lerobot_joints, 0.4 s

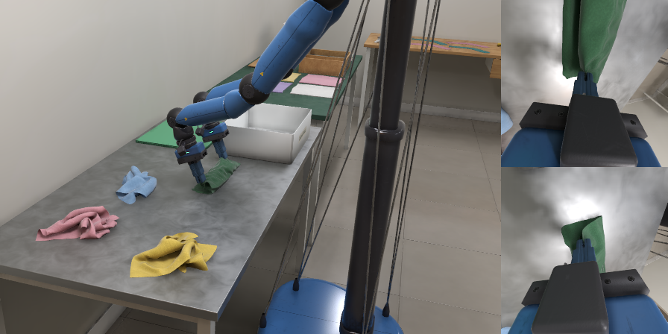R joints -12 28 41 5 -90 102, 469 -113 846, -38 1 -93, -93 1 38, 2. L joints -11 27 42 4 -91 -80, 472 123 847, -37 1 -93, -93 1 37, 3. Torso joints 842. Base. Camera -140 1739 1612, 24 -89 -38, -96 -27 4
{"right_j1.pos": -12.0, "right_j2.pos": 27.7, "right_j3.pos": 41.2, "right_j4.pos": 4.9, "right_j5.pos": -90.5, "right_j6.pos": 101.6, "right_grip.pos": 3, "left_j1.pos": -11.1, "left_j2.pos": 27.5, "left_j3.pos": 41.8, "left_j4.pos": 3.8, "left_j5.pos": -90.9, "left_j6.pos": -80.1, "left_grip.pos": 4, "t1.pos": 841.9, "forward.pos": 0.0, "left.pos": 0.0, "turn_left.pos": 0.0}

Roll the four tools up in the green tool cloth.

{"right_j1.pos": -12.2, "right_j2.pos": 27.4, "right_j3.pos": 41.2, "right_j4.pos": 4.5, "right_j5.pos": -88.8, "right_j6.pos": 101.8, "right_grip.pos": 0, "left_j1.pos": -11.2, "left_j2.pos": 27.1, "left_j3.pos": 41.9, "left_j4.pos": 3.6, "left_j5.pos": -89.2, "left_j6.pos": -80.0, "left_grip.pos": 6, "t1.pos": 841.9, "forward.pos": 0.0, "left.pos": 0.0, "turn_left.pos": 0.0}
